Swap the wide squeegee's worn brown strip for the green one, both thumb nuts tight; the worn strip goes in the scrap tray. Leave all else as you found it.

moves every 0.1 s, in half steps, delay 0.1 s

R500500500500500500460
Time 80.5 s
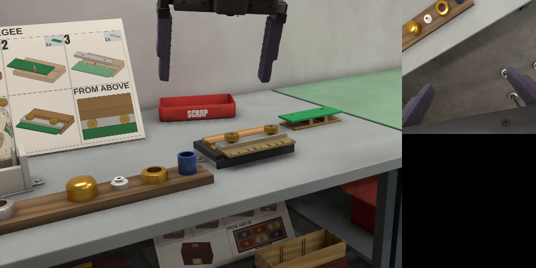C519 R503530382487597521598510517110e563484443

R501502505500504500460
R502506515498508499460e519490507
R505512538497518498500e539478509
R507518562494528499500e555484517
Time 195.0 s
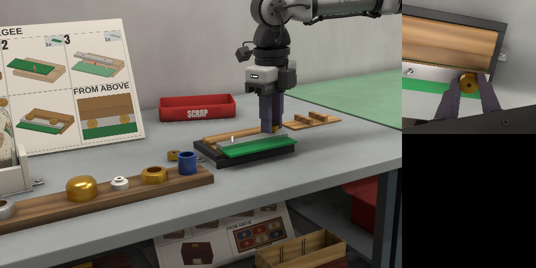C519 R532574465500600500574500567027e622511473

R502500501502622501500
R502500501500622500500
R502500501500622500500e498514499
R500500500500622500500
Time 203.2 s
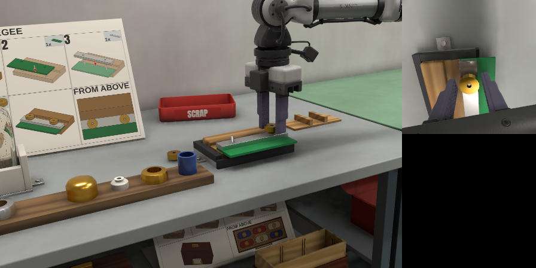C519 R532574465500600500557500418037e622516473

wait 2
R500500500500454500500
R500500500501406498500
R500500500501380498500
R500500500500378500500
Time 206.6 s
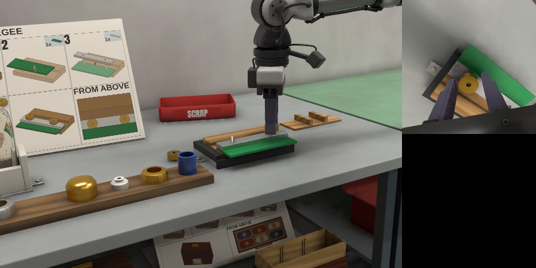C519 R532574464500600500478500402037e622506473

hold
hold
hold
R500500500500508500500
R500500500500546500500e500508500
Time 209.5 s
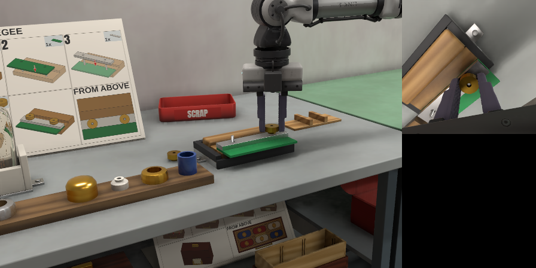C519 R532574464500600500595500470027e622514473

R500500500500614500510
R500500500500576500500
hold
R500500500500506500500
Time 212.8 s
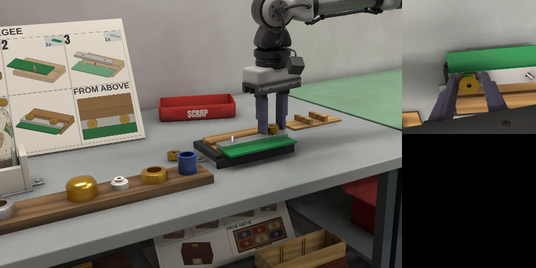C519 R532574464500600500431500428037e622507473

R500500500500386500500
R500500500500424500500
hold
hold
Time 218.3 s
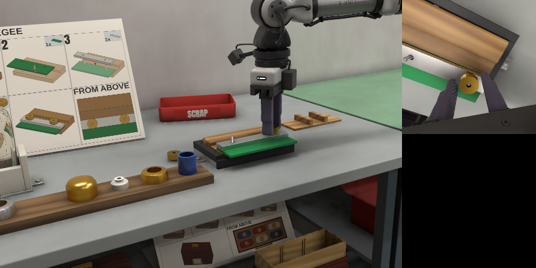C519 R532574464500600500536500593036e622511473

R500500500502378501500
R500500500500380500500e500498500
R500500500501380498500
R500500500501380498500
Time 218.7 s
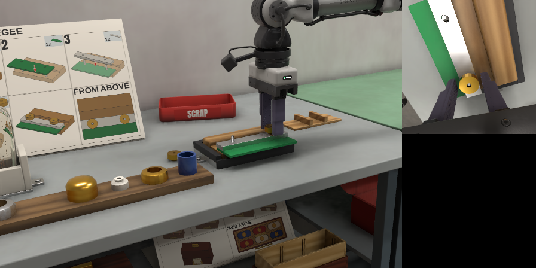C519 R532574464500600500455500589036e622509473

R500500500500378500500
R502500501500380500500
R502500501500380500500e503500499
R500500500500380500500
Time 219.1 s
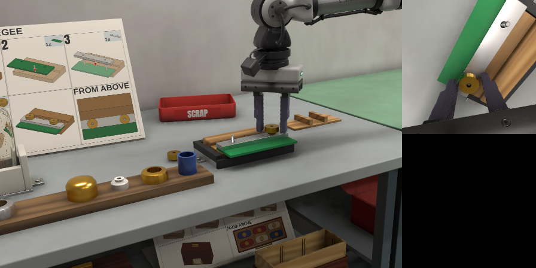C519 R532574464500600500404500527036e622508473

R498500499500386500500
R500500500501424498500
hold
R500500500
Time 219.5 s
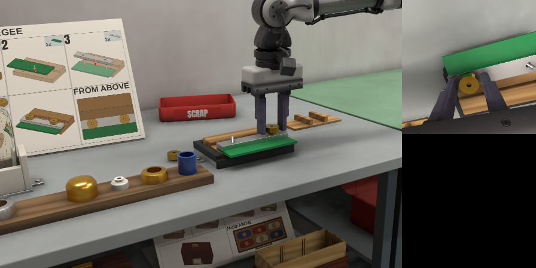C519 R532574464500600500410500456036e622507473

R500500500500500500479
hold
hold
hold
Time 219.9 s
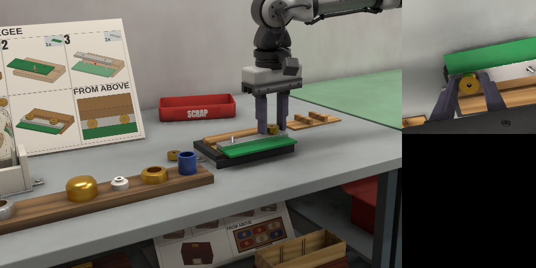C519 R532574464500600500411500454028e622507473

R500500500500508500500
R500500500500544500500
R500500500499584502500
R500500500499608502500e502512501
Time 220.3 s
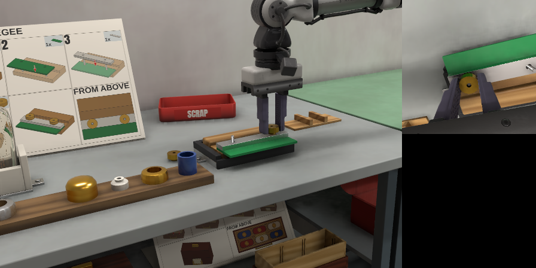C519 R532574464500600500404500471027e621507473

R500500500499614502500
R500500500499614502500
R500500500499614502500
R500500500499614502500
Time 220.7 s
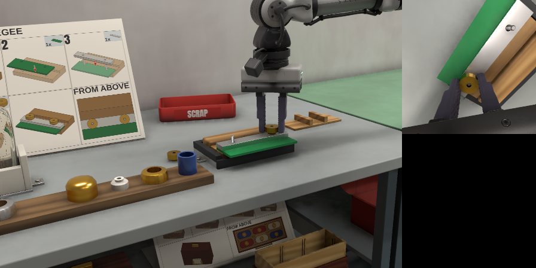C519 R532575464500600500412500547027e621508473

R500500500501614503500
R500500500502614501500e503512499
R500500500502614501500
R500500500499614502500
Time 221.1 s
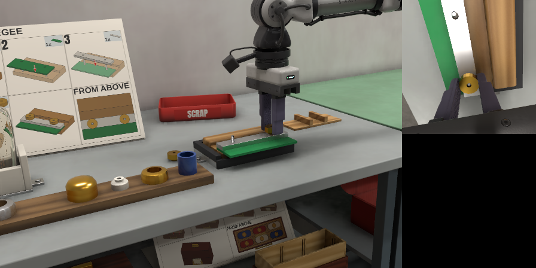C519 R532575464500600500470500595027e622510473

R500500500500614500500
R500500500500614500500
R500500500502614501500
R500500500502614501500
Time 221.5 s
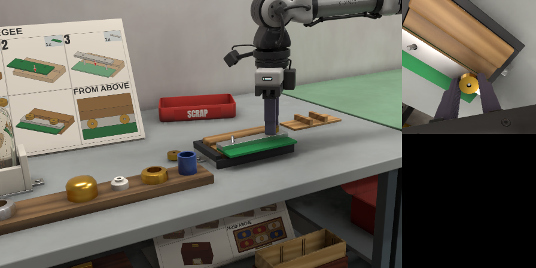C519 R532575464500600500547500589027e622511473

R500500500500614500500
R500500500500614500500
R500500500500610500500e500510500
R500500500502598501500
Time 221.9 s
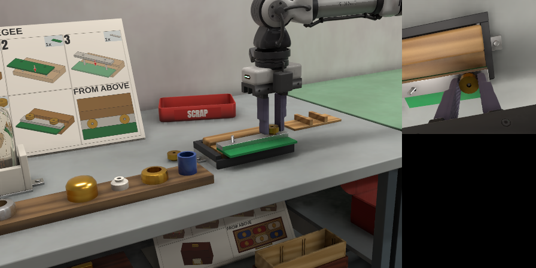C519 R532575464500600500592500539027e622512473

R500500500500584500500
R500500500500568500500
R500500500500554500500
R502500501500544500500
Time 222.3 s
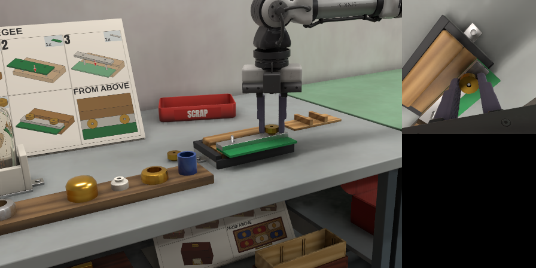C519 R532575464500600500597500477027e622513473

R502500501500534500500
R502500501500522500500
hold
hold
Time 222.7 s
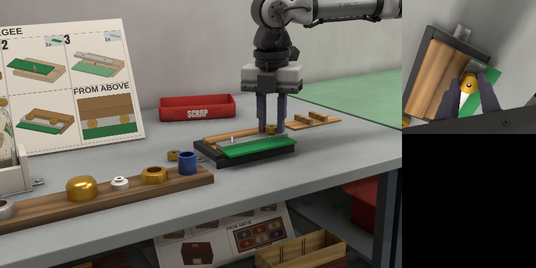C519 R532575464500600500591500459026e622513473

R502500501500502500516
hold
hold
hold
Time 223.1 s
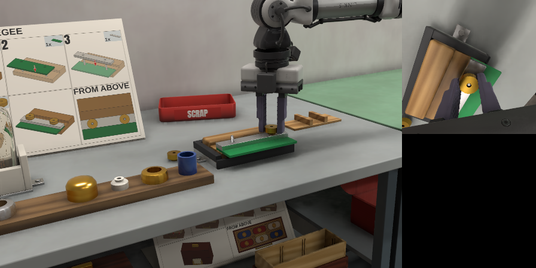C519 R532575465500600500591500458040e622513473

hold
hold
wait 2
R498490499500488500500
R498476499500476500500e497492501
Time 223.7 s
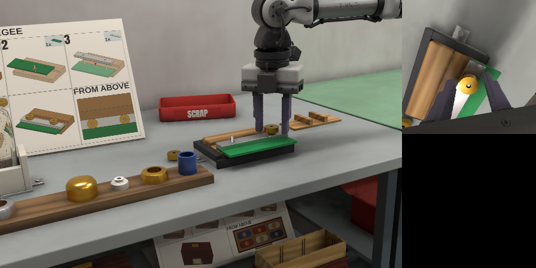C519 R532575465500600500591500458042e622513473

R491460499500452500500e489482503
R478454498500432500500e478478506
R444464497500408500500e442480512
R411482493500396500500e406488514
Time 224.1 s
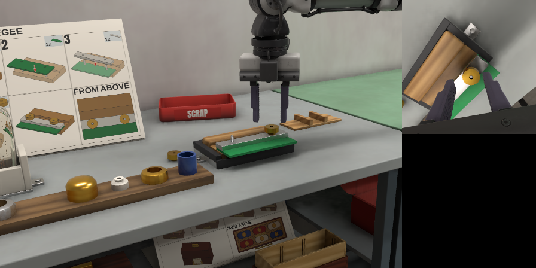C519 R530568464500600500599500486042e620510474

R390498493501388498500e384498510
R386498492500386500500e383496505
R386500492500386500500e384502496
R386502492502386501500
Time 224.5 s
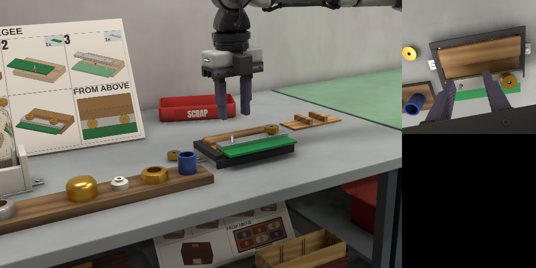C519 R511566463500600500582500557042e600509476

R390508493502386501500
R401514494502388501500
R426532495500392500500
R453552497500398500500
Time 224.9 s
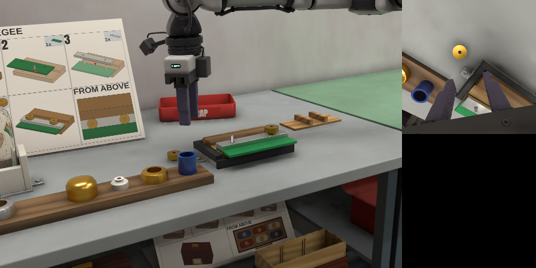C519 R487567462501600500509500600042e575509472

R477560500499418502500
R492552502501440503500
R500534500501466503500
R502516501
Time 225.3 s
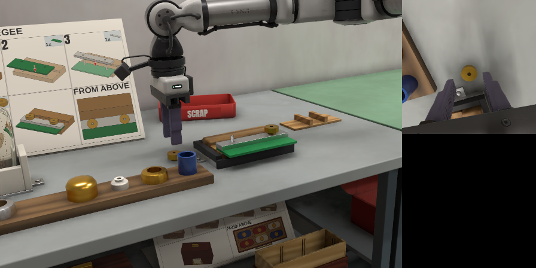C519 R483578461500600500458500591042e572514471

R500504500500498500500
hold
hold
hold
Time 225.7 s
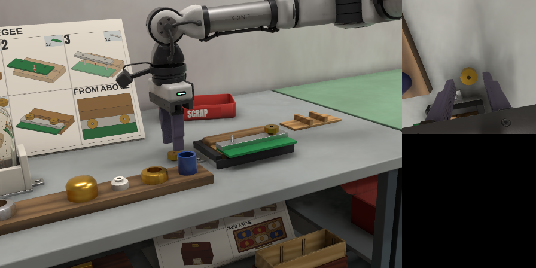C519 R483579461500600500455500589042e572514471

R500508500
R500514500
R500526500
R502528501
R502524501
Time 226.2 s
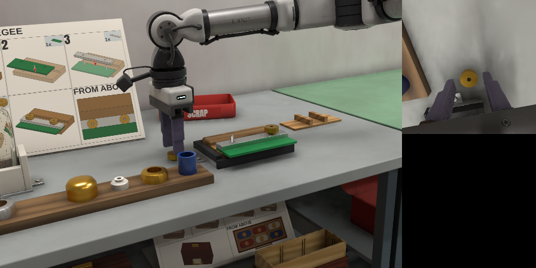C519 R483582461500600500455500589042e572515471

R500514500
hold
R500502500
hold
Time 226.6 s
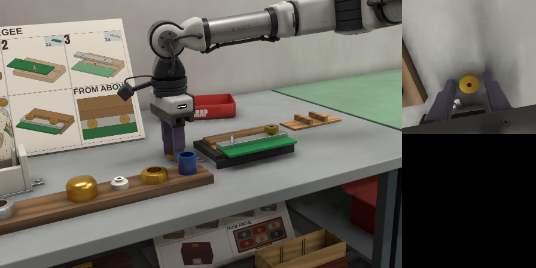C519 R483585461500600500455500589042e572517471

R500500500500500500474
hold
hold
hold
hold
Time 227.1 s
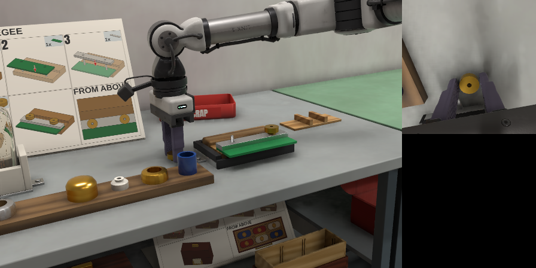C519 R483585461500600500455500589027e572517471

hold
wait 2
R500492500500492500500
R500484500500480500500
R500470500500460500500
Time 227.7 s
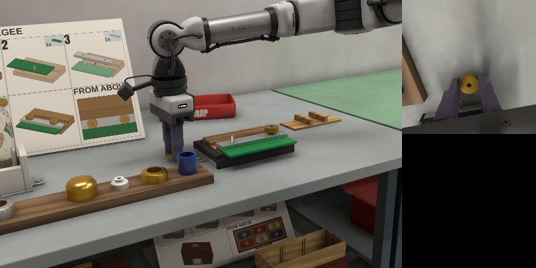C519 R483584461500600500452500588027e572517471

R500458500500440500500
R502444501500420500500e505476503
R505438499500406500500
R514440497500398500500
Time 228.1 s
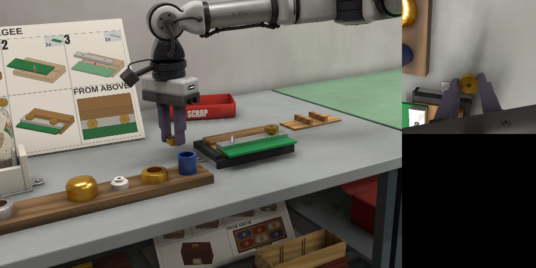C519 R483575461500600500419500559027e573513471

R525450494501394498500
R540466491501394498500
R551480489501396498500
R564490487500396500500
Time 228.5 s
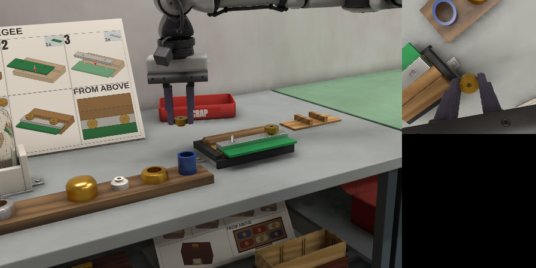C519 R490566460500600501402500482027e580507473

R569496485498396499500
R572500485499394497500e564504510
R570502484501396498500e559510507
R563504484501400498500e555510505
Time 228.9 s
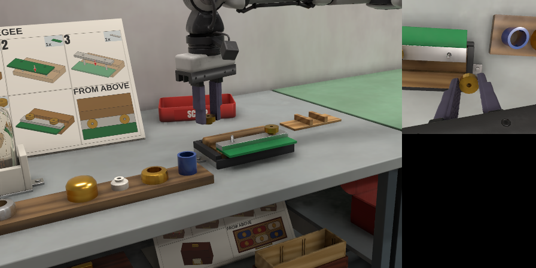C519 R502566457500600500432500427027e589507475

R554506488500410500500e552504503
R534514490499426497500
R516518496499446497500
R504516498500470500500
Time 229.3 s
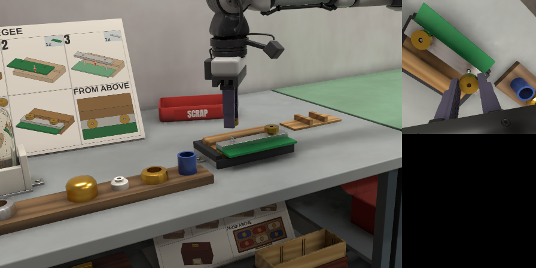C519 R512567455500600500483500401027e600508476

R502512501
R500504500500498500500
hold
hold
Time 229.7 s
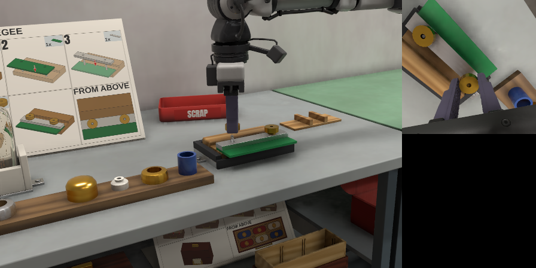C519 R512570454500600500492500400027e600509476

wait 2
R499502502
R499506502
R499510502
R500510500
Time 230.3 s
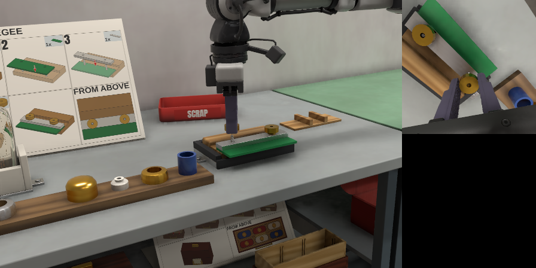C519 R512570455500600500492500400027e600510476

R500510500
R500510500
R502512501
R502512501
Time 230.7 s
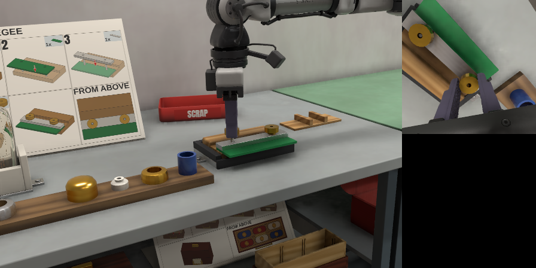C519 R512572455500600500492500400027e600510476

hold
R500502500
hold
hold
R500500500502546501500
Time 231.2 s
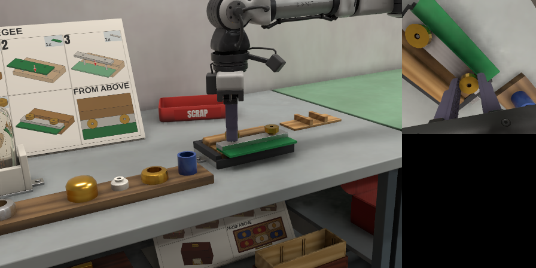C519 R512574455500600500492500400027e600511476

R500500500502594501500
R500500500500620500500e500508500
R500500500500622500500
R500500500500622500500
